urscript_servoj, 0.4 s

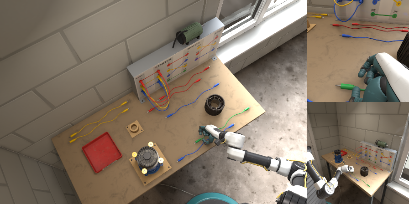R joints -22 41 112 20 -40 70, 411 -367 24, 32 44 -84, 81 -59 0, 12, tips 17 28 106, 17 66 108, 6 44 74, -10 40 66, -21 39 60. Torso joints 422. Base. Camera 385 51 1418, 25 -31 -92, -84 -54 -5
servoj([-0.3779, 0.7100, 1.9566, 0.3500, -0.6910, 1.2302])
rq_move(224)
set_thumb([0.017, 0.028, 0.106])
set_index([0.017, 0.066, 0.108])
set_middle([0.006, 0.044, 0.074])
set_ring([-0.010, 0.040, 0.066])
set_little([-0.021, 0.039, 0.060])
set_torso([0.422])
set_base([0.000, 0.000, 0.0000])

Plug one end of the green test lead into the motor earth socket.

servoj([-0.3569, 0.6737, 1.9468, 0.3478, -0.7061, 1.1959])
set_thumb([0.018, 0.028, 0.106])
set_middle([0.006, 0.043, 0.075])
set_ring([-0.010, 0.040, 0.065])
set_base([0.000, 0.000, -0.0002])
